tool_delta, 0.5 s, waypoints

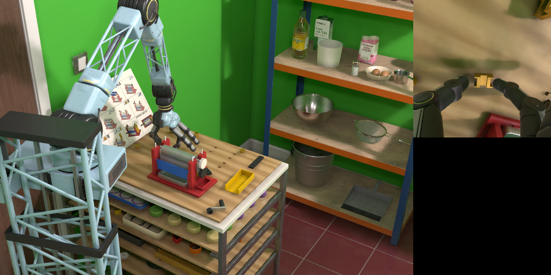R -172 1302 2132, 4 100 -1, 97 -4 -25, 43, tips 0 -36 176, 30 123 158, 0 30 178, -30 125 157. Base. Camera 1347, 0 51 86, 100 0 0

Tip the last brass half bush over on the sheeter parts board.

R499508460514506455476t500514498i500496504m500485497r500495504 B500500500
